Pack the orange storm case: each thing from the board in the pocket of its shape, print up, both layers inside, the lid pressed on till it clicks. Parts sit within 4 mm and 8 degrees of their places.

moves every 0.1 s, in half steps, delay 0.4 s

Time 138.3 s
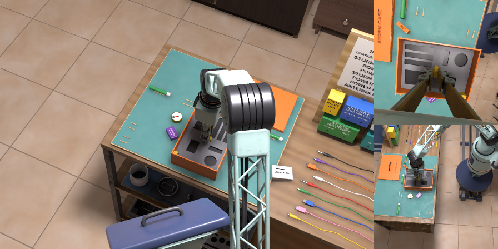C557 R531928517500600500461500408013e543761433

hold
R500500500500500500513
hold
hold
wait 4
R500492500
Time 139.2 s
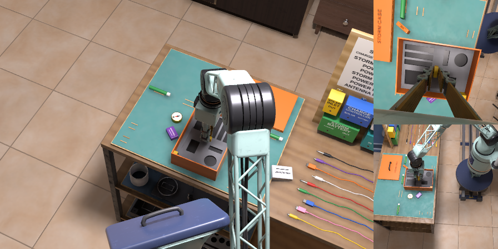C557 R531928517500600500461500408024e543761433

R500482500
R504472498
R509466495
R530468486500498500500
R555480478501494498514
R577492470501488498500
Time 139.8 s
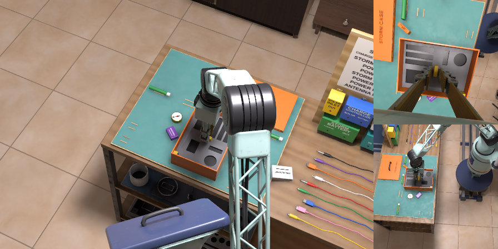C557 R531925517500600500461500408027e543760431

R589498465501486498529
R597502461501486498500
R599506460501484496523
R596510460501484496500
R594514462499484494500
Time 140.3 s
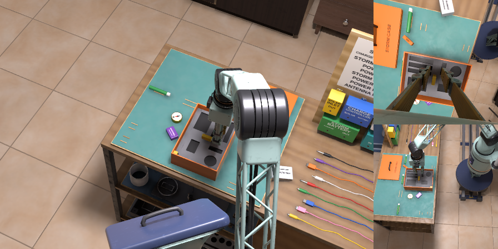C557 R545920511500600502467502406044e549755424

R597514461501484493500
R594516462501484493500
R596518460501484493500
R594522462502486494500
R586524465499488494500
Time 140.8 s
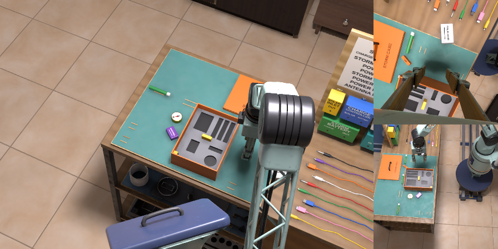C557 R572922500500600504482504402074e563751418

R574522471499490494500
R555522478499494494500
R538518482
R523516491498498496500
R511512496
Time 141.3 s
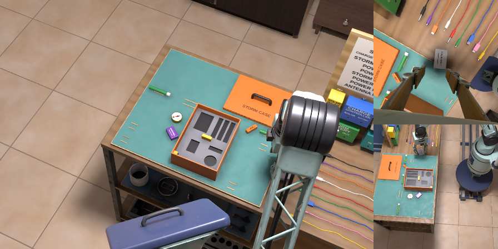C557 R597928490502600507496507400074e576750414

R503506500
hold
hold
R500506500
R500516500
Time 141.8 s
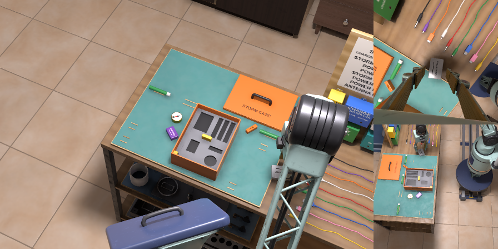C557 R605932487503600507499507400074e581752415

R500528503
R500536503
R499534502
R499526502
R500516500
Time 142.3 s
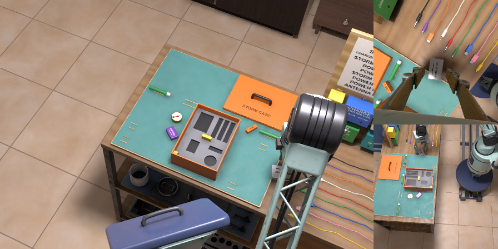C557 R605934487504600507499507400074e582752417

R502510501
hold
hold
R500500500500500500472
hold
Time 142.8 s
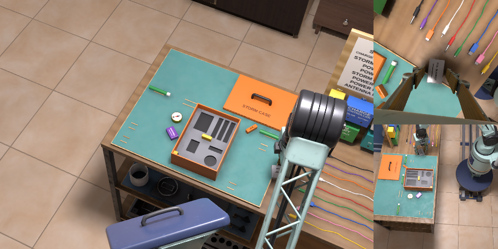C557 R605942487504600506499506400074e583757423

hold
hold
hold
hold
R500500500500500500492
hold
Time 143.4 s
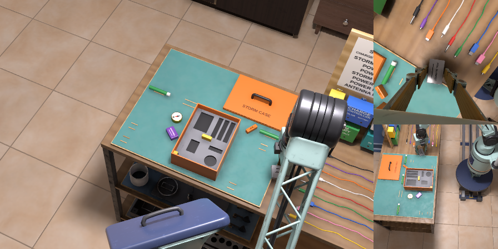C557 R605942487504600506499506400054e583757423

hold
R500488500
R496474502
R484458510501494498500
R471450520501486498500
R452448530501476498500
R437454538501468498500
R428462546501464498500
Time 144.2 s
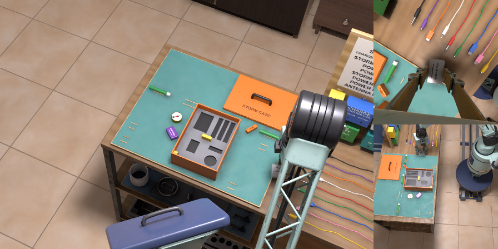C557 R605939487504600507499507400053e583755421

R423468548503462500500
R422476550504462501500
R421476548506462499500
R421480548504464498500
R421482551504464498500
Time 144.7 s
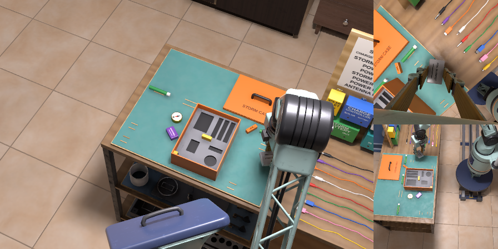C557 R591926496505599509523507403053e572750416

R421486551504462498500
R421488548504462498500
R421490551506462499500
R418490551504464498500
R418492551505464497500
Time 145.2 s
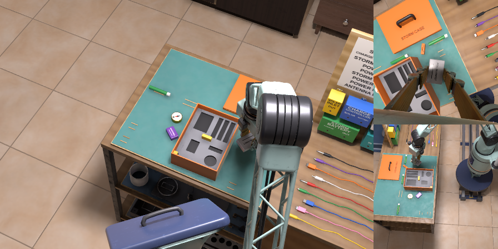C557 R569920510505599513556508417053e560751418

R421496551505464497500
R428500546504468498500
R435502540504474498500
R449506533504484501500
R461506525
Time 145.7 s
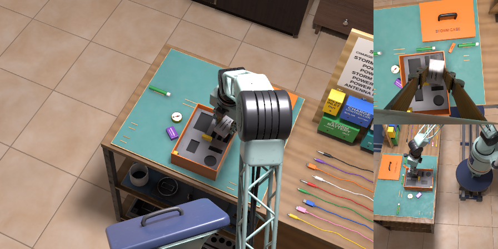C557 R546917524505599516582506443053e549754423

R477508515503498503500
R489508507
R497506503
R500504500
hold
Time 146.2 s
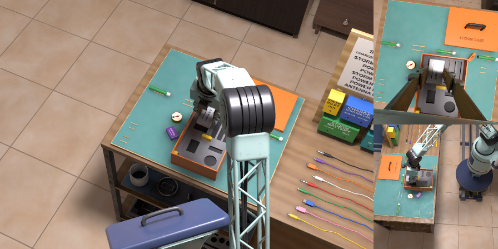C557 R530917534503598519591504460053e541758429

hold
hold
R500510500
R500522500
R500530500
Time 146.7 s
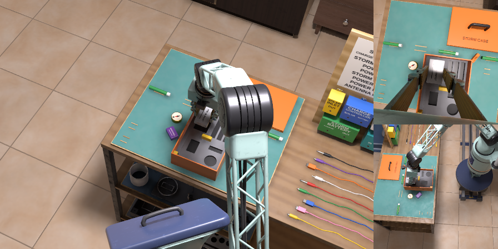C557 R529919535503598520592506460053e541759430

R501530498
R501528498501498498500
R500522500
R500514500500500500500
R500510500
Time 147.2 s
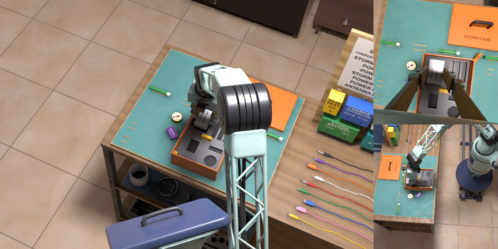C557 R529924535503598519592505460053e540761432

R500506500
hold
hold
hold
R500500500500500500510
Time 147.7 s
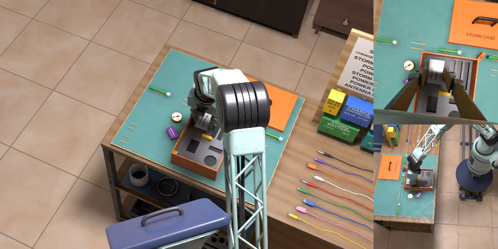C557 R529929535503598520592505461053e540763435

R500500500500500500505
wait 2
R500498500
R500490500
R500478500
R500466500
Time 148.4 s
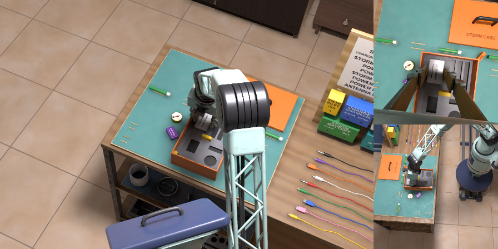C557 R529929535503598520592505461058e540763435

R496462502
R484468510493496499500
R470478517486490498500
R456490528479486501500
R443496534475482502497
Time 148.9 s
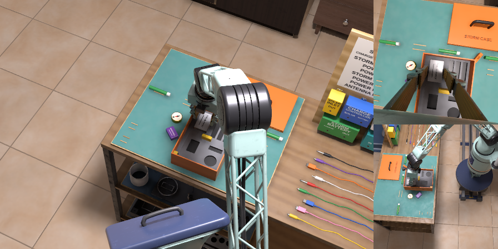C557 R529923535503598520592505461058e540761432

R440506538472480503500
R438512537471480504500
R438520537472480505500
R439528535471480507500
R454534527475482508500
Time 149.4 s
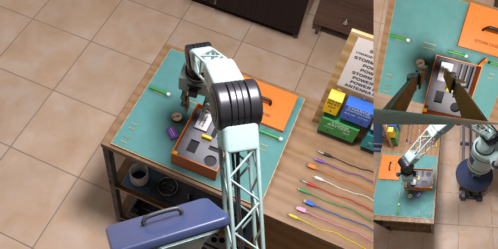C557 R518918541501600503596500472058e536767439

R471542520481486507500
R485540508488492505500
R493540505
R500528500
R501516498
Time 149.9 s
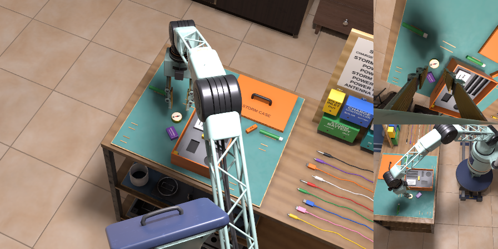C557 R503924550499598478600498490055e528792462

R501508498
hold
hold
R500506500
R500516500
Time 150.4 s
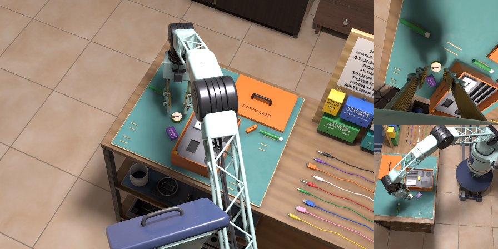C557 R502932551498596474600500492055e527801468

R500528500
R500534500
R501532498
R501526498
R500516500
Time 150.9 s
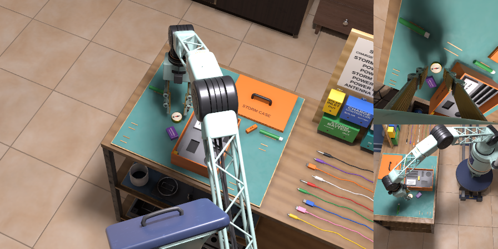C557 R502934551498597474600500492055e527801468

R500510500
R500504500
hold
hold
R500500500500500500482
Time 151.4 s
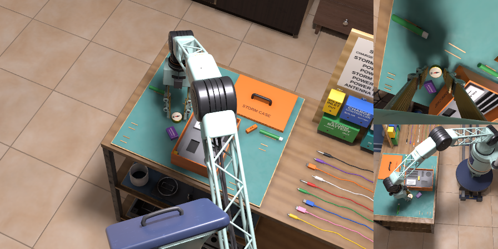C557 R502941551498597474600500492055e526805470

hold
hold
hold
hold
hold
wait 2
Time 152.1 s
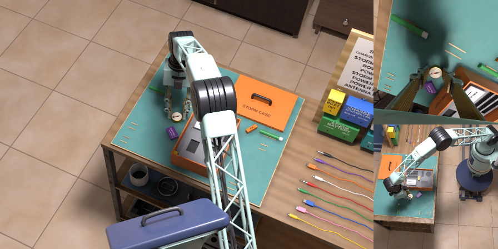C557 R502942551498597474600500492045e526805471

R500488500
R500472500
R501450498500498500500
R503436497500496500500
R508428484500490500500
R517428467498486499500
R529436446498484499500
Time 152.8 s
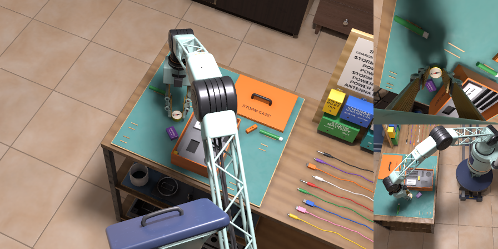C557 R502937551498597474600500493044e526803470

R540448430497482500500
R548460415497480500500
R551472410497480497500
R551484407497478497500
R551492407496478499500
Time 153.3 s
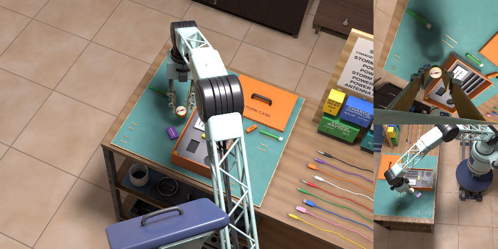C557 R507919542501597476600500504044e529789459

R552498406494480498500
R551504407495480496500
R548510415495482496500
R541514425497486497500
R532518443496490499500
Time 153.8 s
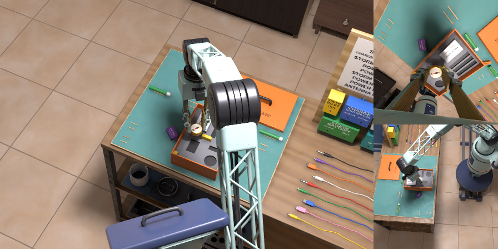C557 R521914516505597477597501524044e535768441

R522516461
R512514479
R505510491
R501508496
R500506497498500499500
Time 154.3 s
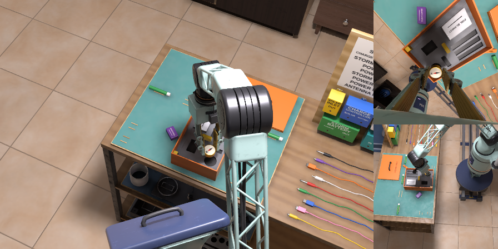C557 R533917496509597477593500537044e540758428

R500502500
hold
hold
hold
R500508500
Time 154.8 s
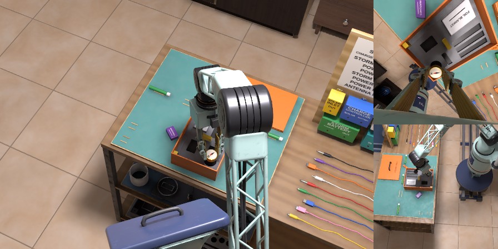C557 R534920494510597476593500537044e540758429

R500518500
R500528500
R500532500
R499528502
R500518500
R500512500
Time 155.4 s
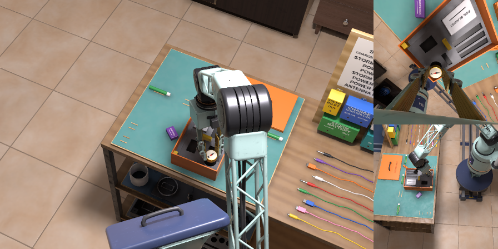C557 R534922494510596475593500537044e540759430

R500510500
hold
R500500500
hold
hold
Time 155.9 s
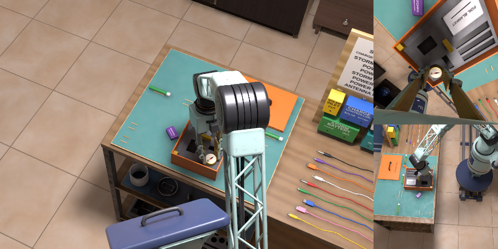C557 R534928494510596475593500537044e539762434

R500500500500500500510
R500500500500500500506
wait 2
R500498500
R500490500
R500478500
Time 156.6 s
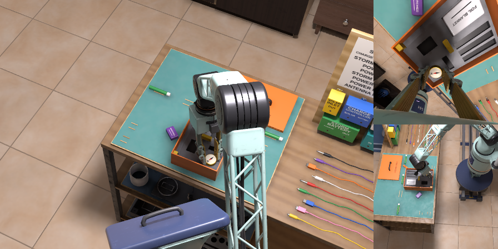C557 R534929494510597476593500537044e539762434

R500466503
R501458508500498500500
R504462527500494503500
R507470548499488507493
R512482570495480512500
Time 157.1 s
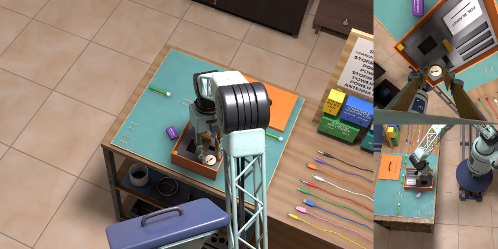C557 R534926494510597476593500537050e540761432

R514488587496474515484
R516496599497470516500
R516502602499468517489
R518506603500468518500
R516510602503468518500
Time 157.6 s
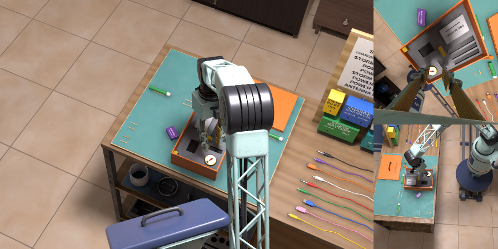C557 R535917504507597476589505546043e542762433

R516514602505468519500
R516520602505468519500
R517526598506470518500
R514530590504472517500
R511536571505478512500
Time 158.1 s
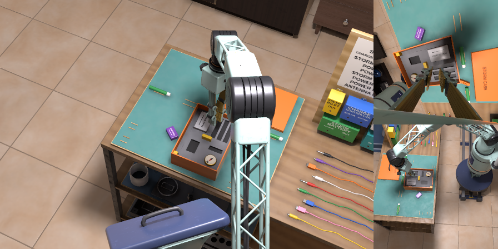C557 R539916532498597474569520569024e548777451

R509540552507484511500
R507540526505490507500
R502542510
R499530502504500501500
R500516500
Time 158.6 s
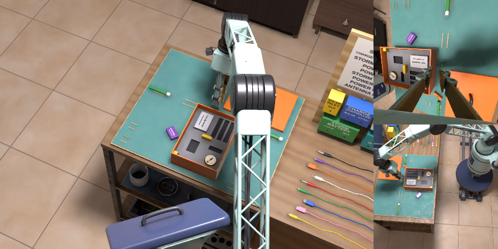C557 R543923557490596473544528585024e553798469

R501506498
R500504500
hold
hold
R498508499
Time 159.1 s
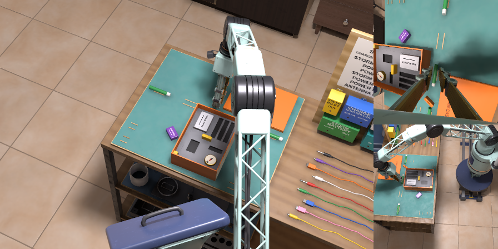C557 R544931560488596474540528587024e555804473

R498518496
R496532492
R495540491
R495538491
R496530492
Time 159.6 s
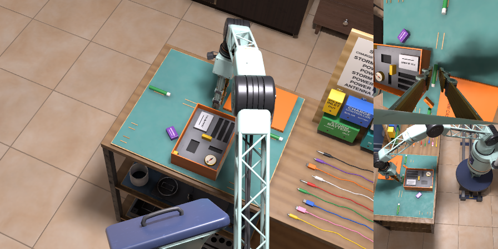C557 R544933560488596475540528588024e555804473

R498518496
R500512497
hold
hold
hold
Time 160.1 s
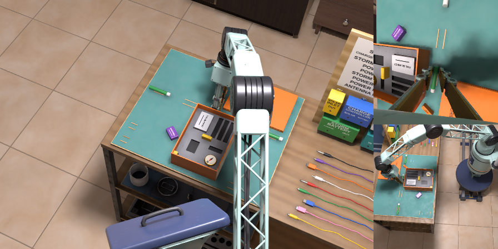C557 R543942557488596475540528588024e554806474

R500502500500500500485
hold
hold
hold
hold
hold
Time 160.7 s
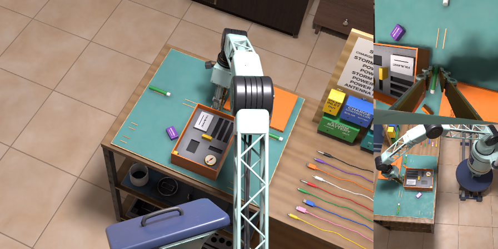C557 R543943557488596475540527588022e554806474

R498492499
R498478499
R500452500
R502436501
R500438500498506496500
R500452500498512493500
R500466500497520487500
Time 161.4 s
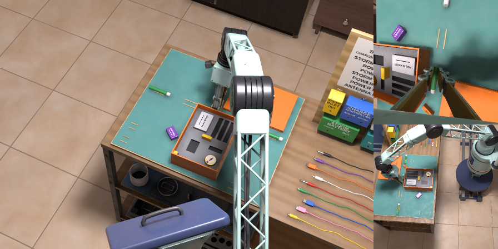C557 R542941557488596475540527588015e554804473

R500474500497526485500
R500478500498530483500
R501476498501532480500
R504476493501532480500
R505482488501530480500
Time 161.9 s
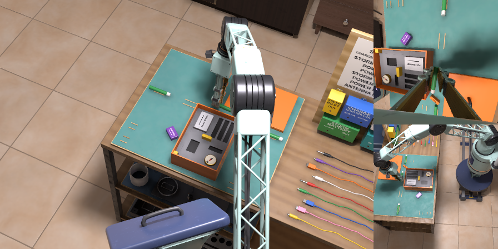C557 R543926557491597476549525583015e553798469

R508488484503530481500
R511490481503532481500
R511490481504532483500
R509494479504532483500
R509494479505530481500
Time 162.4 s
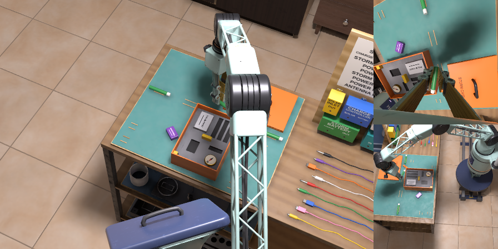C557 R543920556501598478575514564015e549793465

R509494479505530481500
R511498478505532481500
R512498479507532482500
R511496478507532482500
R508498478507530482500
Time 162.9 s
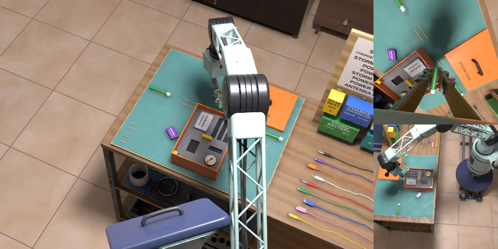C557 R546918550511598481593497538015e546786460

R509500479508530484500
R511500478508530484500
R511498478511530483500
R509502479511532483500
R511502478511530483500
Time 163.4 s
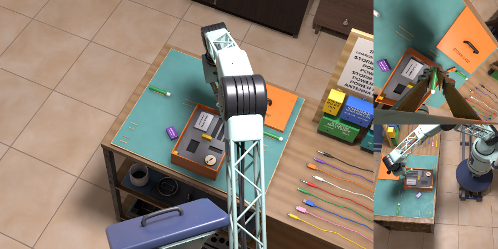C557 R549918544521596483598480507015e543781455

R511504481510526485500
R509504479506520489500
R509506479504512493500
R507508482503506497500
R503510490
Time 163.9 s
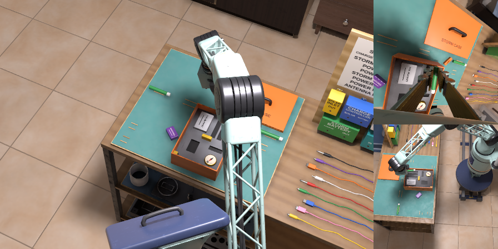C557 R552918538531594486591467475015e540777450

R503508497
R500504500
hold
hold
hold
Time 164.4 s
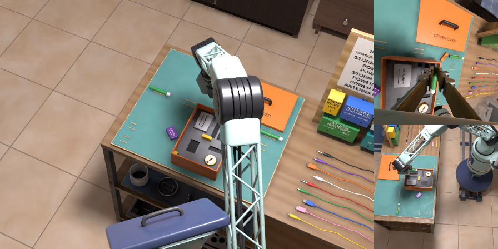C557 R554920533535593487585463464015e539775448

R500508500
R500516500
R500524500
R500528500
R500526500
R500520500
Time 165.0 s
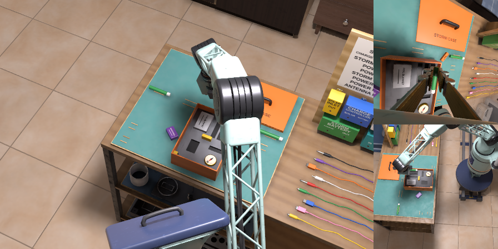C557 R554921533534593486586463464015e539775449

R498512499
R498510499
hold
hold
hold
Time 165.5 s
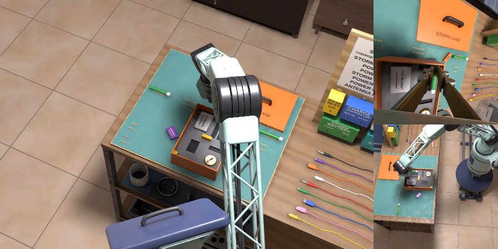C557 R554928533535593486585463464015e539778452

hold
R502500501500500500510
R500500500500500500505
hold
R500500500
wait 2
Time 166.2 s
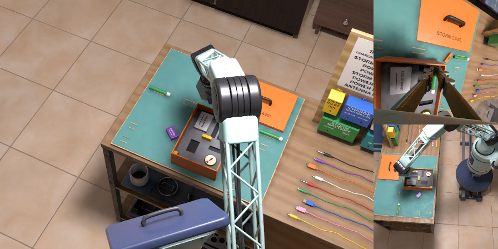C557 R554929533535593486586463464015e539779452

R500498500
R500490500
R500478500
R497466500
R495458503
